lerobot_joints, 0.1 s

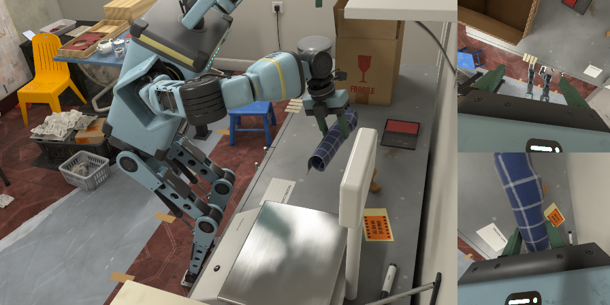R joints 148 45 -112 96 -87 79 -22, 592 -284 201, 29 -9 -95, 90 -31 30, 46. L joints 163 26 -101 72 -55 110 -132, 511 181 420, 0 0 -100, 0 -100 0, 110. Torso joints 367. Base. Camera 636 -1317 921, -26 76 -59, 96 24 -12
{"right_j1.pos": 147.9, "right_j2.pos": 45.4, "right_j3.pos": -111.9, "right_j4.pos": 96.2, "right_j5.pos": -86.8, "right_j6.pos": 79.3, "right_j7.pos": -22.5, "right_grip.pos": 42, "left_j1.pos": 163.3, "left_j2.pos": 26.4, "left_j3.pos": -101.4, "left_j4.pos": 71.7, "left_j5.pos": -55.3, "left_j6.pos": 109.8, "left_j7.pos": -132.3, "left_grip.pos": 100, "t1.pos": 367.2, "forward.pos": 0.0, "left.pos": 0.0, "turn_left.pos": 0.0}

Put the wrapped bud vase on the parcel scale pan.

{"right_j1.pos": 149.3, "right_j2.pos": 51.8, "right_j3.pos": -113.2, "right_j4.pos": 96.9, "right_j5.pos": -87.9, "right_j6.pos": 80.5, "right_j7.pos": -26.9, "right_grip.pos": 33, "left_j1.pos": 163.3, "left_j2.pos": 26.4, "left_j3.pos": -101.4, "left_j4.pos": 71.7, "left_j5.pos": -55.3, "left_j6.pos": 109.9, "left_j7.pos": -132.3, "left_grip.pos": 100, "t1.pos": 367.0, "forward.pos": 0.0, "left.pos": 0.1, "turn_left.pos": 0.0}
